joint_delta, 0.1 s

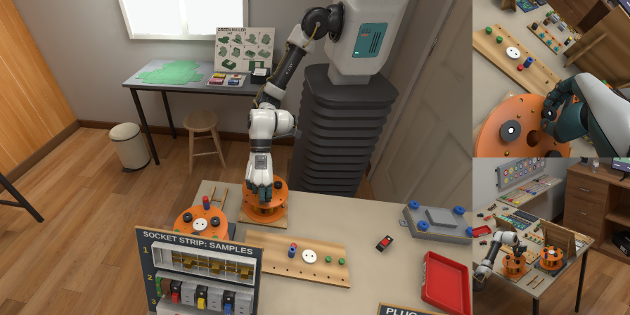R joints 10 29 108 26 -79 10, 486 -359 112, 0 1 -100, 100 -2 0, 19, tips 15 31 124, 24 63 125, 6 66 125, -10 42 57, -22 41 52. Torso joints 387. Base. Camera 978 -399 685, -76 -6 -65, -5 100 -4

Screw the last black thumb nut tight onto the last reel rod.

R530383478244429691485t501515495i499491497m500491497r500500500l500500500 B500500500
